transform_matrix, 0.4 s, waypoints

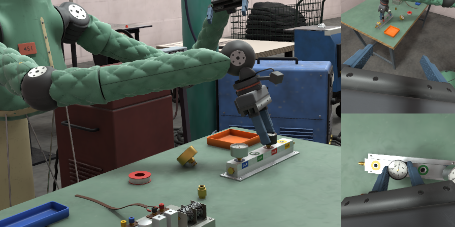R 1112 -124 914, 37 5 -93, 16 -99 1, 41. L 730 346 1167, 36 -79 -49, -93 -29 -21, 110. Camera 1708 -1352 1316, -57 79 -24, 82 58 -4
right matrix: 0.916 0.160 0.368 1.112 0.151 -0.987 0.054 -0.124 0.372 0.006 -0.928 0.914; gripper: 0.041
left matrix: -0.025 -0.934 0.357 0.730 -0.534 -0.289 -0.795 0.346 0.845 -0.210 -0.491 1.167; gripper: 0.110

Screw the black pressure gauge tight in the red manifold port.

right matrix: 0.838 -0.431 0.335 1.111 -0.397 -0.903 -0.167 -0.122 0.375 0.007 -0.927 0.914; gripper: 0.033
left matrix: -0.026 -0.934 0.357 0.730 -0.535 -0.289 -0.794 0.346 0.845 -0.212 -0.492 1.168
